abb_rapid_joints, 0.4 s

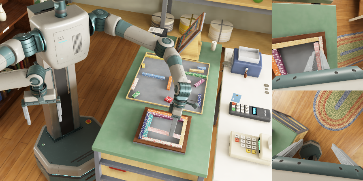R joints 101 65 -85 120 -78 101 -97, 492 -362 270, -1 0 -100, -47 -88 0, 128. L joints 80 30 -87 62 -86 70 66, 792 197 72, 13 -28 -95, 57 -77 30, 18. Torso joints 725. Base. Camera 1532 -737 1341, -57 51 -64, 64 77 4
T_ROB_R: MoveAbsJ [101.4,65.2,-85.4,119.6,-78.3,100.7,-96.5], vmax, fine, tool0;
T_ROB_R: g_MoveTo 128.0;
T_ROB_L: MoveAbsJ [80.4,29.5,-87.0,61.8,-86.4,69.6,65.9], vmax, fine, tool0;
T_ROB_L: g_MoveTo 18.5;
Set_torso [724.6];
Set_base [0.0,0.0,0.0];

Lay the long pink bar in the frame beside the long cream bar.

T_ROB_R: MoveAbsJ [101.4,65.2,-85.4,119.6,-78.3,100.6,-96.6], vmax, fine, tool0;
T_ROB_L: MoveAbsJ [79.2,27.7,-87.1,59.8,-86.9,67.9,65.5], vmax, fine, tool0;
T_ROB_L: g_MoveTo 0.5;
Set_base [-0.2,0.1,0.0];
